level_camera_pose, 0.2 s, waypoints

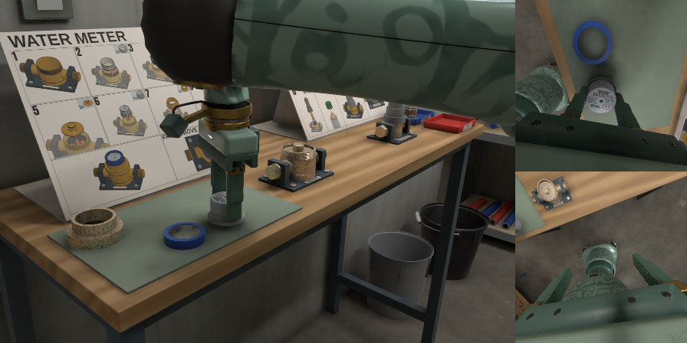R 338 1 788, 0 100 0, 75 0 67, 110. L -41 290 644, -1 100 1, -44 -1 90, 47. Base. Camera 319, 1 35 94, 100 -2 0
R584500447500600500575500567110 L490572411499600501456499590047 B500500500

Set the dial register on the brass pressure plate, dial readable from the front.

L491564412499600501471499596042
